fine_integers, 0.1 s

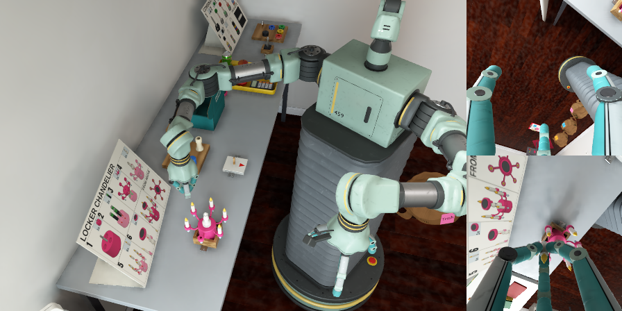R 583 -285 208, 0 0 -100, -50 87 0, 8, tips 0 -12 146, 10 6 146, -11 6 146. L 555 258 402, 0 0 -100, 0 -100 0, 142, tips 0 82 147, 71 -41 147, -71 -41 147. Base. Camera 1043 420 1236, -48 -50 -72, -70 71 -2
58279,-28458,20751,8122,-30334,-48,797,0,-1177,14626,997,589,14642,-1106,605,14649,55548,25820,40203,-31411,-4,27,14210,0,8201,14657,7110,-4102,14653,-7109,-4104,14653,0,0,0

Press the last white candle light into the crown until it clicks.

60621,-22757,18388,8126,-30367,-63,0,0,-443,14257,6,160,14137,-92,31,14140,55558,25840,40192,-31419,-5,39,14210,0,8202,14656,7110,-4103,14653,-7110,-4104,14653,14,17,3
